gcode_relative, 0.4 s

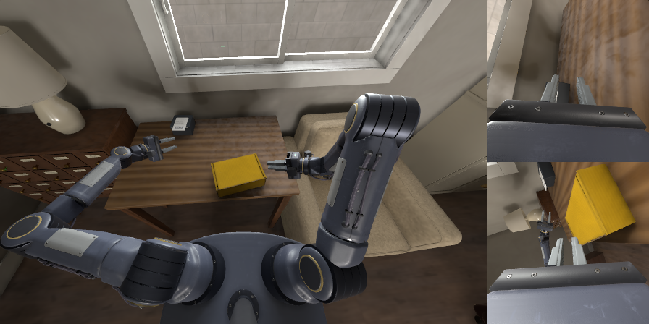R 440 -118 926, 28 90 -35, -27 -27 -92, 14. L 593 353 897, 69 -61 -38, -51 -4 -86, 32. Base. Head 0 54. Camera 45 1 1504, 58 0 -81, 0 -100 0

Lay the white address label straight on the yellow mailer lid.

T2 G91 G1 X77.5 Y55.7 Z-8.8 A3.3 B-8.8 C2.6 S32.4
